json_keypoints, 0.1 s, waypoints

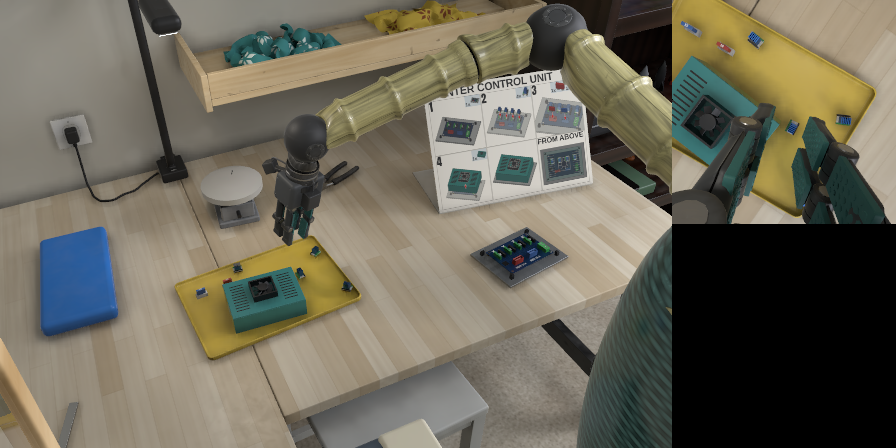R 832 55 146, 21 9 -97, -6 -99 -10, 28. Camera 22 687 958, 57 -54 -62, -70 -71 -4
{"arm": {"points": [805.8, 44.6, 262.7, 833.0, 78.7, 148.4, 830.0, 30.9, 143.6]}}

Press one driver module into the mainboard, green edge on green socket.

{"arm": {"points": [809.4, 39.6, 250.7, 824.1, 71.5, 133.5, 835.5, 24.8, 132.1]}}
